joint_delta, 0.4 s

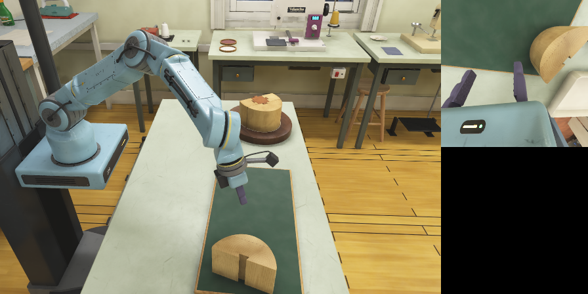R joints 12 52 -41 69 27 69 82, 644 -348 1003, 27 -6 -96, 33 -93 15, 72. Torso joints 531. Base. Camera 619 -940 1558, -4 82 -57, 100 5 0

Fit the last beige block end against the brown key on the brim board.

R589574442370536587716500
